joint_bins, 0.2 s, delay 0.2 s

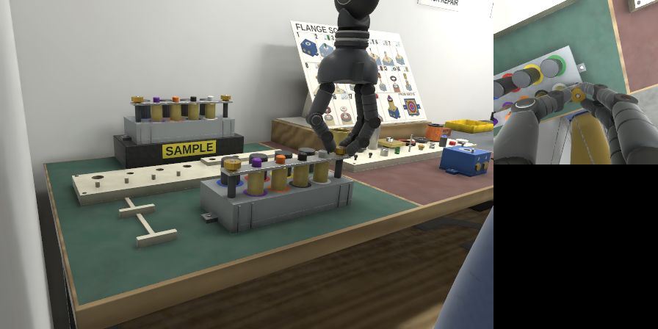R joints 128 33 -119 136 -64 17 -57, 533 -126 120, 0 0 -100, -41 -91 0, 13, tips 0 -18 175, 15 17 177, -15 19 178. Torso joints 604. Base. Camera 55 386 268, 81 -51 -28, -52 -85 4

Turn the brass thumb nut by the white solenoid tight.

127 129 129 128 126 128 199 0 128 128 128 128 128 128 128 128 128 128 128 128 128
